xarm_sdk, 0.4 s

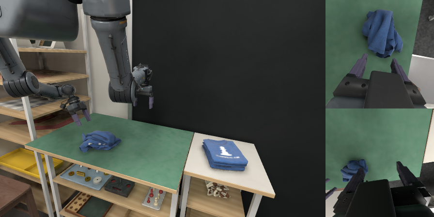R 538 -139 255, 0 0 -100, 0 -100 0, 94. L 405 198 134, 0 -43 -91, -100 0 0, 70. Base. Camera -333 -520 571, 91 26 -33, 30 -95 7
right.set_servo_cartesian([537.9, -138.6, 254.9, 180.0, 0.0, 0.0])
right.set_gripper_position(850)
left.set_servo_cartesian([405.4, 197.5, 133.5, 179.9, -25.2, -89.8])
left.set_gripper_position(633)
base.move(0.0, 0.0, 0.0)

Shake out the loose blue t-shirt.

right.set_servo_cartesian([537.8, -138.8, 254.5, 180.0, 0.0, 0.0])
left.set_servo_cartesian([406.0, 197.1, 127.5, 180.0, -25.7, -87.4])
left.set_gripper_position(597)
base.move(-0.1, 0.0, 0.0)
